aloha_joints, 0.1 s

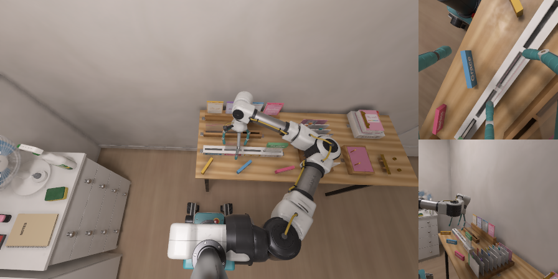R joints 82 41 -80 110 105 -102 72, 455 -134 135, -36 2 -93, 93 -1 -36, 125, tips 0 -72 200, 57 36 201, -57 36 201. Torso joints 358. Base. Camera 67 -6 1062, 43 2 -91, 3 -100 0
[1.437, 0.721, -1.402, 1.925, 1.827, -1.779, 1.258, 0.72, 0.000, -0.072, 0.200, 0.057, 0.036, 0.201, -0.057, 0.036, 0.201, 0.358, 0.000, 0.000, 0.000]

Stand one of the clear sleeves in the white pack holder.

[1.439, 0.720, -1.400, 1.923, 1.833, -1.783, 1.259, 0.72, 0.000, -0.073, 0.200, 0.057, 0.037, 0.201, -0.057, 0.037, 0.201, 0.358, 0.000, 0.000, 0.000]
